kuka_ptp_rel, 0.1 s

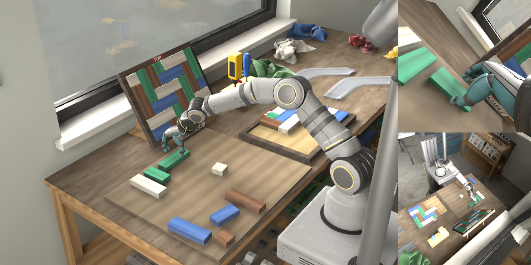R joints 11 48 25 74 -40 28 29, 661 53 54, 0 0 -100, 100 2 0, 52, tips 13 7 104, 18 72 106, 3 72 105. Torso joints 482. Base. Camera -294 1040 959, 55 -65 -52, -78 -63 -3

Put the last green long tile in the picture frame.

PTP_REL {A1 -0.42, A2 0.72, A3 -0.55, A4 -0.24, A5 -0.25, A6 -0.59, A7 0.36}
GRIP(52.0)
